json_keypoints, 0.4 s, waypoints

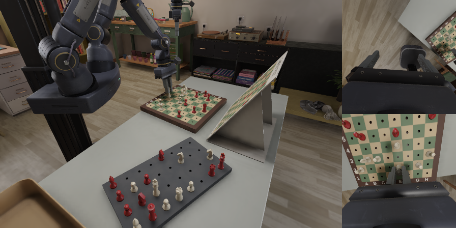R 458 -59 80, 14 -11 -98, -60 -80 0, 15. L 504 309 289, 0 0 -100, 0 -100 0, 110. Base. Camera 492 -877 468, -3 84 -55, 100 2 -2
{"right": {"points": [441.8, -45.8, 197.7, 468.9, -44.8, 79.5, 448.1, -72.8, 79.6]}, "left": {"points": [504.1, 309.5, 408.7, 503.8, 244.3, 288.7, 503.8, 374.3, 288.6]}, "base": [0.0, 0.0, 0.000]}

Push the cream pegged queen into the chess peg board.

{"right": {"points": [442.0, -44.4, 180.1, 464.8, -49.3, 62.0, 452.8, -65.4, 62.0]}, "left": {"points": [504.1, 309.5, 408.6, 504.0, 244.4, 288.6, 504.0, 374.4, 288.5]}, "base": [-0.1, -0.1, 0.000]}
